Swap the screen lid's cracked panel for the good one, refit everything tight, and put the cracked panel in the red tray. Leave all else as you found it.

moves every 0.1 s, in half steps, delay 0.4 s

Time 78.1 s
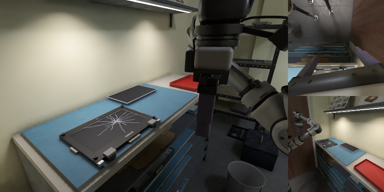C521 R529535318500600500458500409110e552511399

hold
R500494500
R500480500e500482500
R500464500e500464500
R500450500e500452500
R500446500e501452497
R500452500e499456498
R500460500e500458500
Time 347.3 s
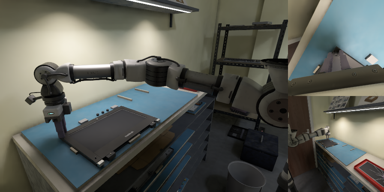C521 R421583375499600500457500590021e511530391

R500500500500374500500
R500500500500372500500
R500500500500372500500
R500500500500372500500
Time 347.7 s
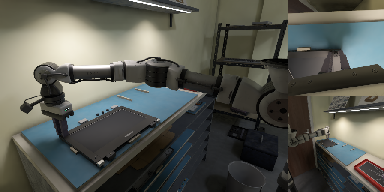C521 R421583375499600500401499512021e511530391

R500500500500372500500
R500500500500380500500
R500500500500422500500
R500500500500468500500
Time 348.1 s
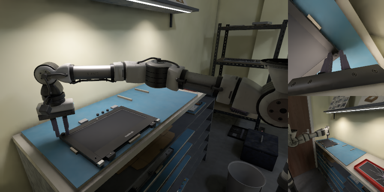C521 R421583375499600500428499431021e511531392

hold
hold
R500500500500500500486
hold
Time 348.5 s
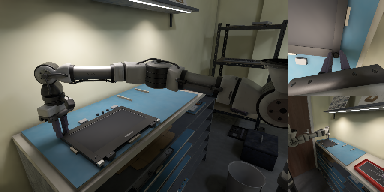C521 R421583375499600499477499403021e511531392

hold
hold
hold
hold
R500500500500510500495
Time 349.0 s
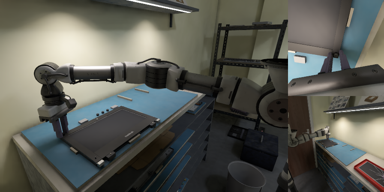C521 R421583375499600499477499403012e511531392

R500500500500550500500
R500500500500596500500
R500500500500622500500
R500500500500628500500
R500500500500628500500
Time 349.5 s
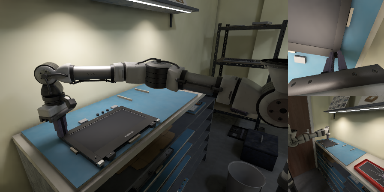C521 R421583375499600499465499406011e511531392

R500500500500628500500
R500500500500628500500
R500500500500628500500
R500500500500628500500
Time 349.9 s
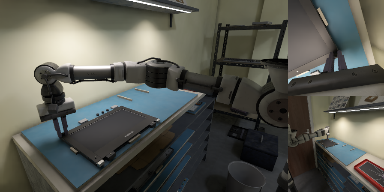C521 R421583375499600500410499456011e511531392

R500500500500630500500
R500500500500630500500
R500500500500628500500
R500500500500628500500
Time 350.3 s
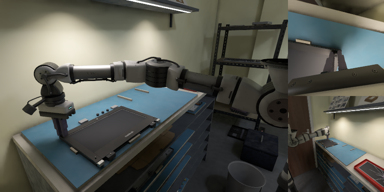C521 R421583375499600500415499552011e511530391

R500500500500628500500
R500500500500628500500
R500500500500628500500
R500500500500630500500
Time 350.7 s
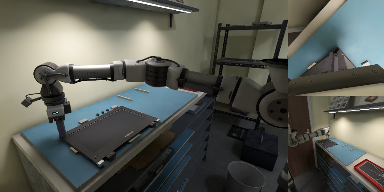C521 R421583375499600500488500599011e510529391

R500500500500630500500
R500500500500628500500
R500500500500628500500
R500500500500628500500
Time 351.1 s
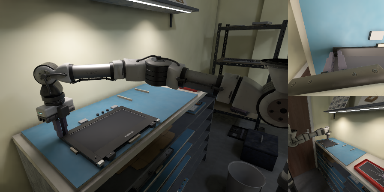C521 R421583375500600500570500571011e510528391

R500500500500628500500
R500500500500628500500
R500500500500620500500
R500500500500580500500
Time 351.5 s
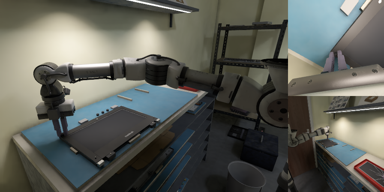C521 R421583375500600500600500501011e511527390

hold
R500500500500506500500
hold
hold
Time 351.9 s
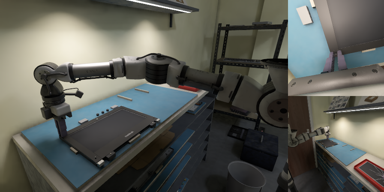C521 R421583375500600499564500423011e511526390

R500500500500498500510
R500500500500496500500
R500500500500494500500
R500500500500486500500
R500500500500446500500
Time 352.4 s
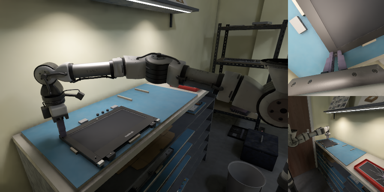C521 R421583375500600499562500422011e511526390

R500500500500404500500
R500500500500378500500
R500500500500374500500
R499500498500372500500
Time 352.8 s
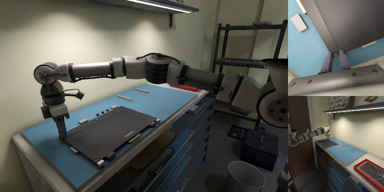C521 R421583375500600499574500433021e511526390

R500500500500372500500
R500500500500372500500
R500498500500372500500
R500500500500372500500
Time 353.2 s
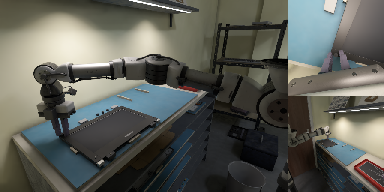C521 R421583375500600500597500523021e510527390

R500500500500374500500
R500500500498374501500
R500500500498372501500
R500500500500372500500
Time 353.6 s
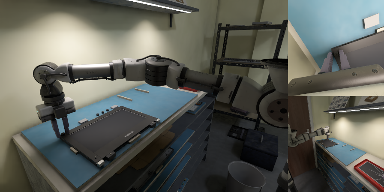C521 R421583375500600500543500590021e510528390

R500500500500372500500
R499500498500372500500
R500500500500372500500
R500500500500372500500
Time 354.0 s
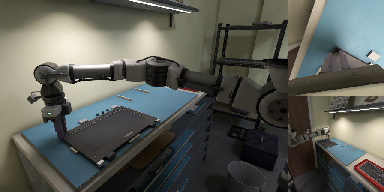C521 R421583375500600500457500590021e510529391

R500500500500372500500
R498500501500374500500
R500500500500374500500
R500500500500372500500
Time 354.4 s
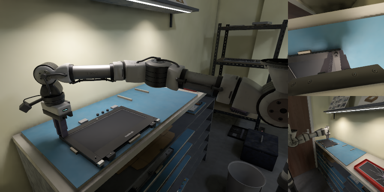C521 R421583375500600500406500534021e510530391

R500500500500372500500
R500500500500372500500
R500500500500380500500
R500500500500422500500
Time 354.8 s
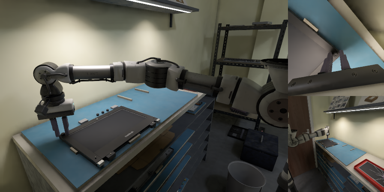C521 R421583375499600500421499439021e510531391

R500500500500468500500
hold
hold
R500500500500502500486
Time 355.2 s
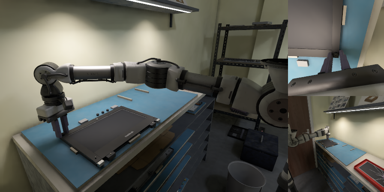C521 R421583375499600500475499403021e510531391

hold
hold
hold
hold
hold
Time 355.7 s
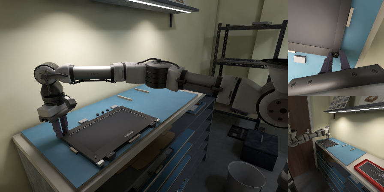C521 R421583375499600500477500403021e510531391

R500500500500508500495
R500500500500548500500
R500500500500594500500
R500500500500622500500
R500500500500628500500
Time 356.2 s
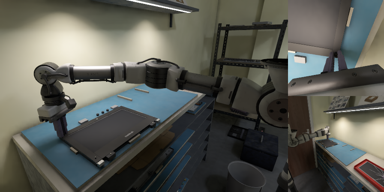C521 R421583375499600500476500403012e510531391

R500500500500628500500
R500500500500628500500
R499500498500630500500
R499500498500630500500
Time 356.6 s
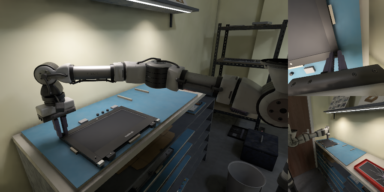C521 R421583375499600500416499446012e510531391

R499500498500628500500
R500500500500628500500
R500500500500628500500
R500500500500628500500
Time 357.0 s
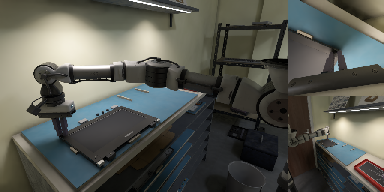C521 R421583375500600500405500533012e510530391

R499500498500628500500
R499500498500628500500
R500500500500628500500
R500500500500630500500
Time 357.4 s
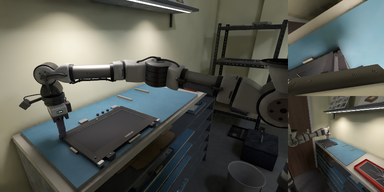C521 R421583375500600500456500590012e510529391

R500500500500630500500
R500500500500628500500
R500500500500628500500
R500500500500628500500
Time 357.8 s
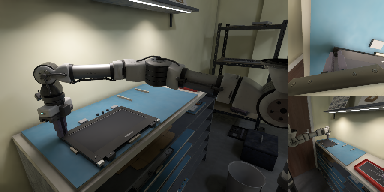C521 R421583375500600500542500591012e510528391

R500500500500628500500
R500500500502628499500
R500500500502630499500
R500500500500622500500
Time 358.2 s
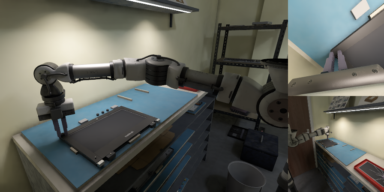C521 R421583375499600499599501512012e511527391

R500500500500578500500
R500500500500532500500
hold
hold
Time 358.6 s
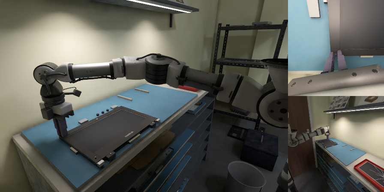C521 R421583375500600500579500439012e511526390

R500500500500498500510
R500500500500496500500
R500500500500494500500
R500500500500486500500
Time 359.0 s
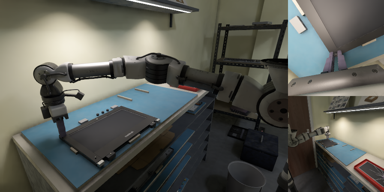C521 R421583375500600500562500422012e511526390

R500500500500448500500
R500500500500408500500
R500500500500384500500
R500500500500378500500
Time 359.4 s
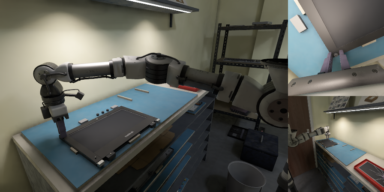C521 R421583375500600500568500427022e511526390

R500500500500378500500
R500500500500378500500
R500500500500378500500
R500500500500378500500
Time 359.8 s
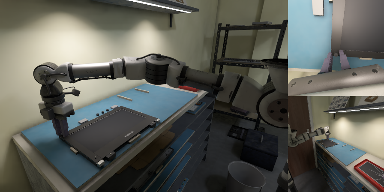C521 R421583375500600500600500498022e511527390

R500500500500378500500
R500500500500378500500
R500500500500378500500
R500500500500376500500
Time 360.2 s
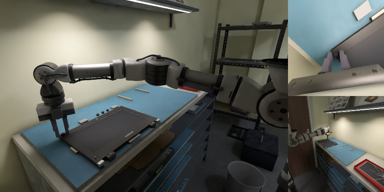C521 R421583375500600500568500574022e510528391

R500500500500376500500
R500500500500378500500
R500500500500378500500
R500500500500378500500
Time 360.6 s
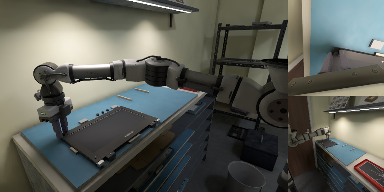C521 R421583375500600500488500599022e510529391

R500500500500378500500
R500500500500378500500
R500500500500378500500
R500500500500378500500
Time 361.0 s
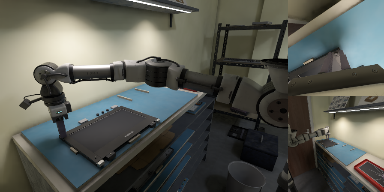C521 R421583375499600500424500565022e510530391

R500500500500378500500
R500500500500378500500
R500500500500378500500
R500500500500378500500
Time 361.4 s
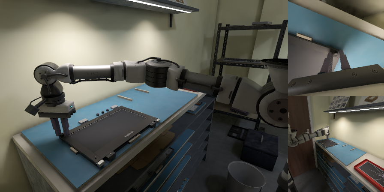C521 R421583375499600500401499486022e511530391

R498500501500378500500
R498500501502386499500
R500500500502424499500
R501500497500468500500
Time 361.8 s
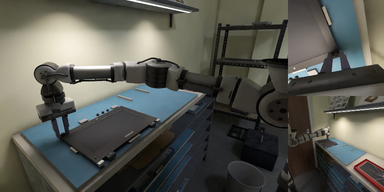C521 R421583375499600499455499411022e511531392

hold
R500500500
hold
hold
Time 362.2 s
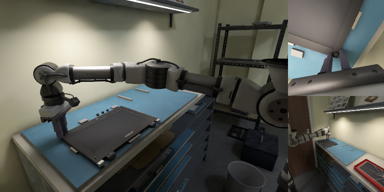C521 R421583375499600500498500400022e510531391

R500500500500500500478
hold
hold
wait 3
R500498500500508500500
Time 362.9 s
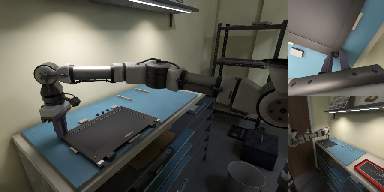C521 R421583375499600500498500400012e510532391

R500498500500550500500
R500500500500596500500
R500500500500622500500
R500498500500626500500
R500498500500628500500
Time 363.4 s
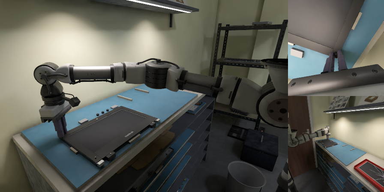C521 R421583375499600500476500403011e510531391

R500498500500628500500
R499498498500628500500
R499498498500628500500
R499498498500628500500
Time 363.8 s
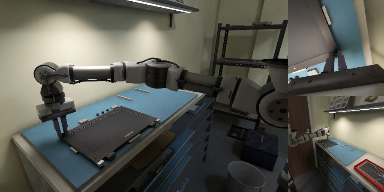C521 R421583375499600500415499447011e510531391

R499498498500628500500
R499498498500628500500
R499498498500628500500
R499498498501626502500
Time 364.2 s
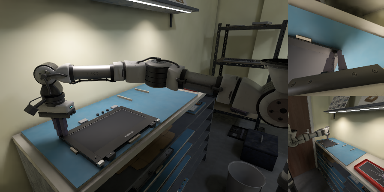C521 R421583375500600500406500533011e510530391

R497498499501626502500
R497498499501628502500
R498498501500628500500
R498498501500628500500
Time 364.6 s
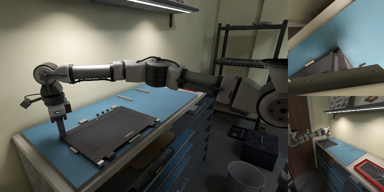C521 R421583375500600500477500597011e510529391

R500498500501628502500
R499498498501628502500
R500498500500628500500
R500498500500630500500
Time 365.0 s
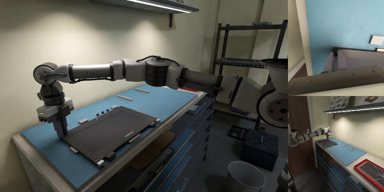C521 R421583375500600500552500586011e510529390

R500500500500630500500
R500500500500628500500
R500500500500630500500
R500500500500630500500
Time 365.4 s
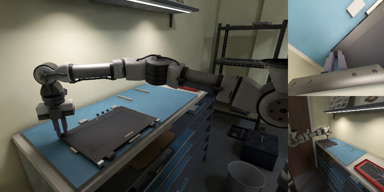C521 R421583375500600500600500502011e511527391

R500500500500622500500
R501500502500580500500
R500500500500534500500
hold
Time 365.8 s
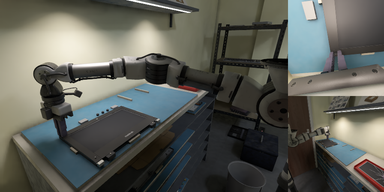C521 R421583375499600500565500424012e511526390

hold
R500500500500500500510
hold
hold
